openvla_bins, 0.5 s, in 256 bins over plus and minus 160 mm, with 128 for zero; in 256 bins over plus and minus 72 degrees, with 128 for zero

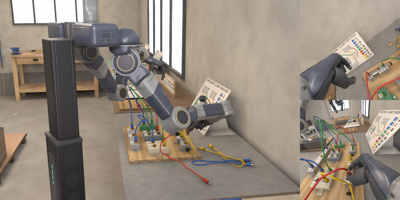R 190 145 1637, -69 68 23, 7 -26 96, 0, tips 11 36 124, 16 58 126, 7 45 62, -10 44 56, -22 42 51. L 51 -127 1930, 15 95 26, -98 17 -8, 14, tips 15 -27 124, 15 -68 126, 7 -44 74, -10 -41 65, -21 -39 59. Base. Camera 1524, -1 -97 -25

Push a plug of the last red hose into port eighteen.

127 139 136 127 127 131 0 128 122 133 126 135 134 128 128 128 128 128 128 128 128 127 128 128 128 128 128 128 38 128 128 128 128 128 128 128 128 128 128 128 128 128 128 128 128 128 128
